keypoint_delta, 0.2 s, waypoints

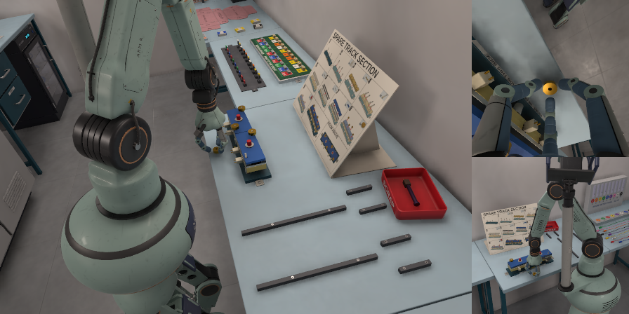R -152 652 860, 0 100 -1, -68 0 74, 32, tips 0 -24 147, 20 12 147, -21 12 147. Base. Camera 677, -8 63 77, 99 13 0

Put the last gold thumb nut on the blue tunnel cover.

R499507499504500497498500504t500499500i500500500m500500500 B500500500
